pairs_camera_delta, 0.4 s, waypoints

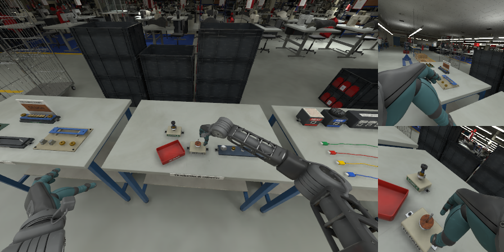R 81 80 759, -11 73 68, -27 -68 68, 33, tips 15 14 125, 15 79 125, 6 44 74, -10 41 66. L -357 165 398, -5 -4 100, 93 37 6, 96, tips 15 12 123, 21 -106 124, 4 -106 125, -13 -107 122. Base. Head -19 45. Camera 689, 0 -71 -71

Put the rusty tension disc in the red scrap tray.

R: position x=-26 y=+22 z=+22 rotation rx=-0.4 ry=-0.7 rz=+0.7 grip=-1 thumb thumb_x=+0 thumb_y=+1 thumb_z=+0 index index_x=+0 index_y=+1 index_z=+0 middle middle_x=+0 middle_y=-1 middle_z=+0 ring ring_x=+0 ring_y=-1 ring_z=+0 | L: position x=+0 y=+0 z=+0 rotation rx=+0.0 ry=+0.1 rz=+0.0 | base forward=+0 left=+0 turn_left=+0.0 | head pan=+0.1 tilt=+0.1
